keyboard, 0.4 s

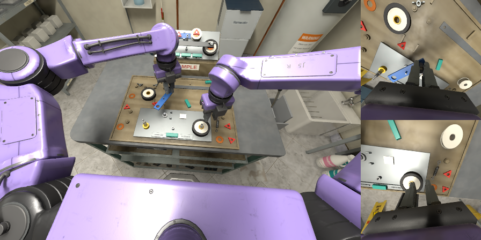R 117 436 255, 0 100 0, 97 0 22, 25. L -49 431 391, -1 100 -3, 94 2 35, 13. Base. Head 4 61. Camera 545, 0 88 48, 100 0 0

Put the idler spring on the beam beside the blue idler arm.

R> d33 f42 w10 e16 L> d34 r8 s43 i1 e29 l1 x13
